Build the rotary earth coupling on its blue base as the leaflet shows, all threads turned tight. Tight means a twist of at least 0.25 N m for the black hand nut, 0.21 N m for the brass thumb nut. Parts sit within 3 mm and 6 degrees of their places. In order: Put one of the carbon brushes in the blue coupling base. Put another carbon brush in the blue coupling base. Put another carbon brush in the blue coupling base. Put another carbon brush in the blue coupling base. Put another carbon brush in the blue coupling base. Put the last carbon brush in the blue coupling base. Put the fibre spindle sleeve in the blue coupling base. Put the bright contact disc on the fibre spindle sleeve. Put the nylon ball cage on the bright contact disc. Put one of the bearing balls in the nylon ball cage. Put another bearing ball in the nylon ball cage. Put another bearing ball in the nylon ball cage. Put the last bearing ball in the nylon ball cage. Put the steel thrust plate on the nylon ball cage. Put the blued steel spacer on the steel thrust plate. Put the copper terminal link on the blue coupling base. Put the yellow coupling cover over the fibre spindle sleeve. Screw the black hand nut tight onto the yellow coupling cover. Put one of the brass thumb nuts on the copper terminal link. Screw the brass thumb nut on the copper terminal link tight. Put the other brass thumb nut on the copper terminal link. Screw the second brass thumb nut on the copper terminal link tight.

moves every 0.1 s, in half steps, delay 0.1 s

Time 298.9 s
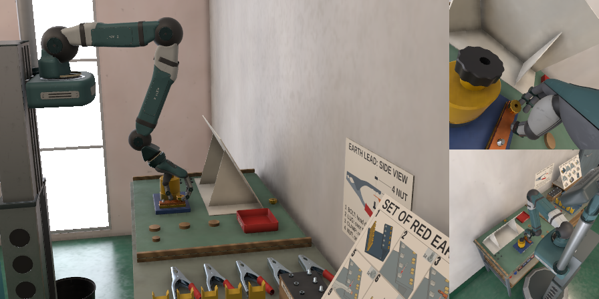C515 R461657687500600500600500498030t515525624i524572626m506567624e458520684

R531500532500490500500i500498499
R509500547500486500500m500503501
R501500554500484500500i501502501
R485500546500486500500t511508500
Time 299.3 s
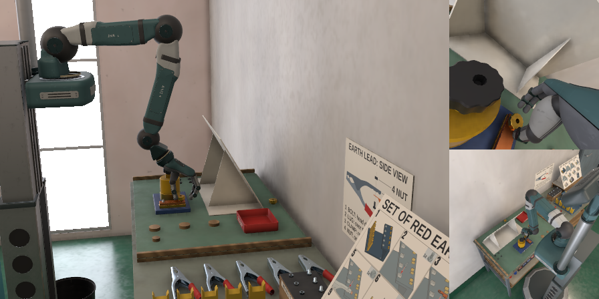C515 R466657693500600500600500505038t507516624i524568625m506569625e457518688

R457500525t510513499
R446500493500502500500t504507499
R467500465500510498500t499501500
R491500451500516500500
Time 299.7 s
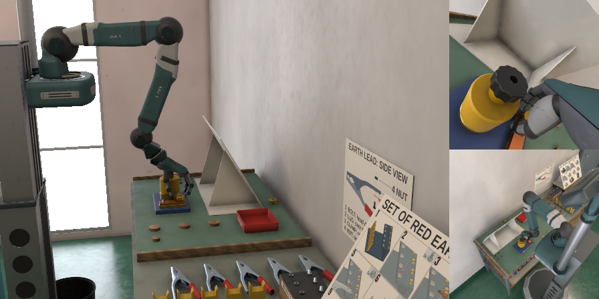C515 R459656696500600500600500509030t518527624i524569626m507575626e457519693

R498502442500520502500t498498500m498490498
R512502449500516502500m499487497
R542502471i497491498
R550500504500498500500i497491498m500499500
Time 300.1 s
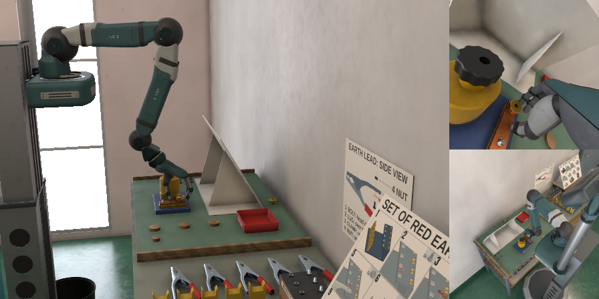C515 R461657687500600500600500498030t516525624i525572626m506568625e458520684

R531500532500490500500i499498500m500502501
R508500537500488500500i500501500
R503498521
Rt510507500m500501500
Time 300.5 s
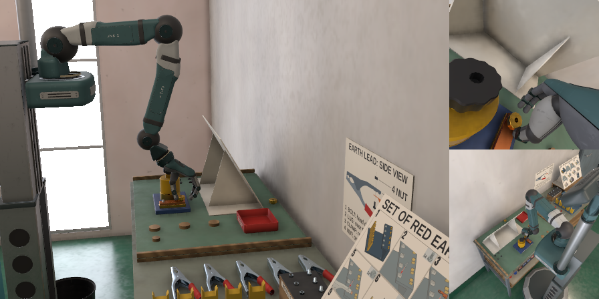C515 R466657692500600500600500504036t507518624i523568625m506568625e457518687

R505500503t511510500
Rt511513500
Rt510515499
R507500506500498498500t509517498
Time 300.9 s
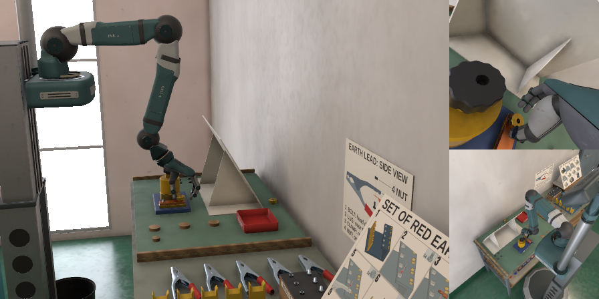C515 R466657692499600500600501504038t514516625i523569625m506569625e457518688

R508500525500492498500t507518497
R499500539500488498500t504519497
R470498530500490500500t500517497
R443500505500498500500t496502500
